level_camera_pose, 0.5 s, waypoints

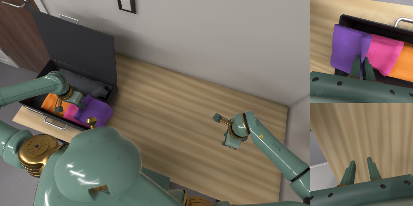R 314 846 221, 0 100 1, 36 -1 93, 30. L -336 920 397, 23 97 -8, -90 24 35, 8. Base. Camera 1838, 2 91 41, 100 -2 0
R578711305500600501536499593030 L416730349523597492410524535008 B500500500

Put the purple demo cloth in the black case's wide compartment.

R579712305 L406738355528595489411530535007
